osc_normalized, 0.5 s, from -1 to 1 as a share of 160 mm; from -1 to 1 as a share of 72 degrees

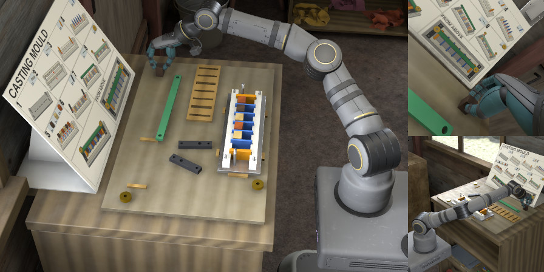R 620 -278 48, 17 -1 -99, 98 -9 17, 16, tips 13 25 104, 20 53 106, 6 53 105. Base. Camera 360 1114 1112, 7 -72 -69, -100 -9 -1

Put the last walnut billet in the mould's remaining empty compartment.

[-0.129, 0.177, 0.333, 0.000, 0.000, 0.007, 0.99, 0.000, 0.000, 0.000, 0.000, 0.000, 0.000, 0.000, 0.000, 0.000, 0.000, 0.000, 0.000]
